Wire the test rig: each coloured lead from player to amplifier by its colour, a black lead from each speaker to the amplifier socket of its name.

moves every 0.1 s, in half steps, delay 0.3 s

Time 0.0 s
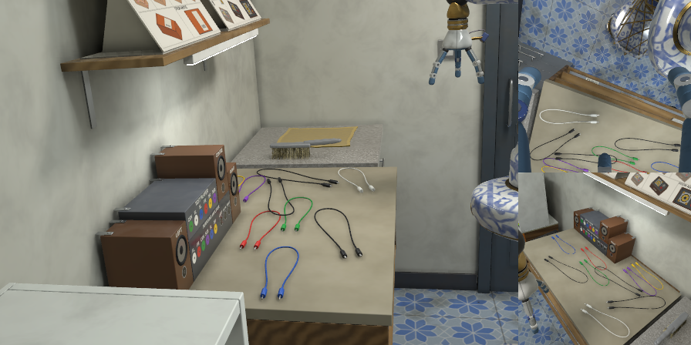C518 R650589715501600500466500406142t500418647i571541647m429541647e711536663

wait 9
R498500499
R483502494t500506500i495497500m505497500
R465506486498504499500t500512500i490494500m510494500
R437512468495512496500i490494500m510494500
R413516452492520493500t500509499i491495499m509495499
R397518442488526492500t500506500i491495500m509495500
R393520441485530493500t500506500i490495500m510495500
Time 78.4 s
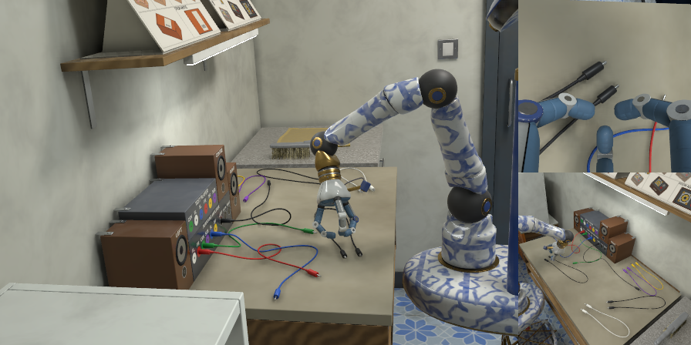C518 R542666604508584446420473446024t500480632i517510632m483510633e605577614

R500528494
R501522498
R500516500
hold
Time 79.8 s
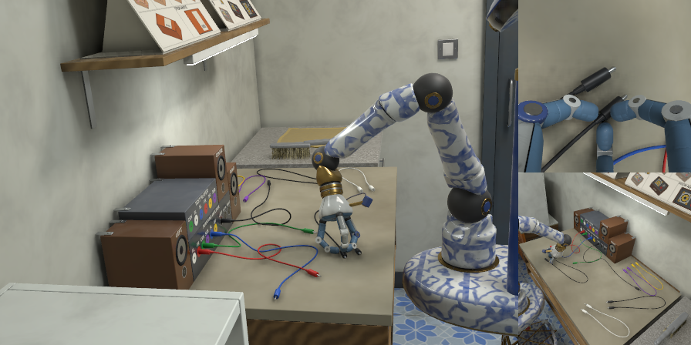C518 R542674600508584446420473446015t500484633i514508632m487508633e602578611

Rt500505500m501500500
Rt500500499i499499499m502499498
Rt500501498i496497498m504497496
Rt500501497i495497497
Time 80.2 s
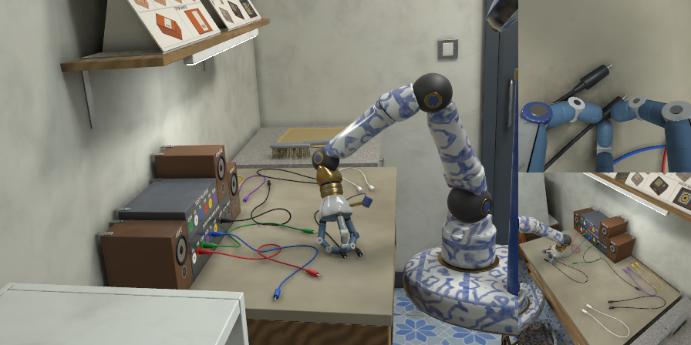C518 R542674600508584446420473446010t500489633i514508632m490506634e602578611

Ri497498499
hold
hold
R500490500t500504498i499499500m504497497
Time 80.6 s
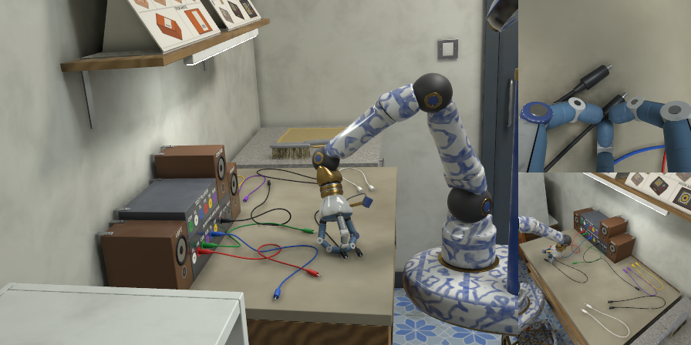C518 R542674600508584446420473446007t500489632i511507630m491506632e602578611

R500478500i498499500m505496497
R500470500t500505497i497498499m505495496
R500466500t500505497i495497497m507495495
R500462500t500506497i494497497m508494494
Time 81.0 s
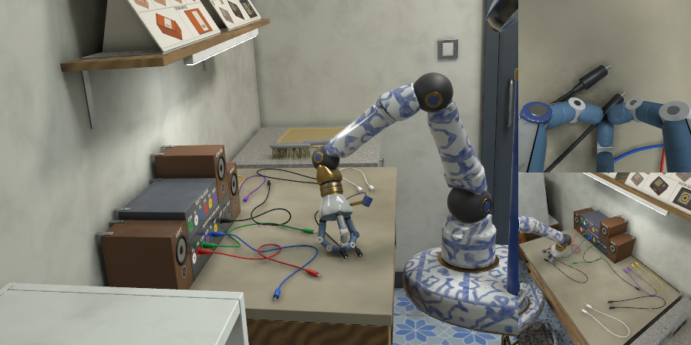C518 R542673600508584446420473446006t500489632i510506630m492506632e602578611

R500460500t500507496i495497497m509494493
R498462499t500507496i496497498m509493493
R498468499t500506496i497498498
R500480500
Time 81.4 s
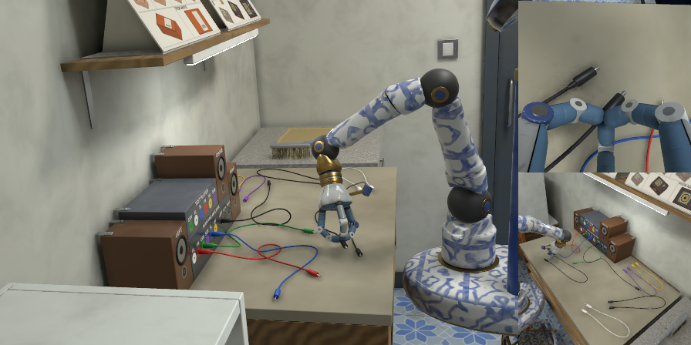C518 R542666600508584446420473446002t500490632i506504628m492506632e606576614

Rt500506496
Ri496498498
hold
R499498502
